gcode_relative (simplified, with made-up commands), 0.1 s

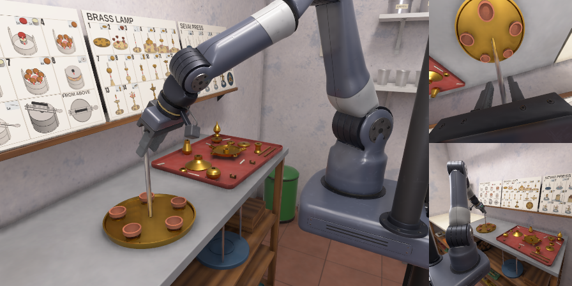R 477 349 198, 57 2 -82, -3 100 0, 34. Base. Camera 1 829 427, 49 -81 -31, -85 -52 0

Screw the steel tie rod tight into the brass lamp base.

G91 G1 X0.3 Y-0.2 Z6.9 A-0.4 B2.8 C4.9 S33.5
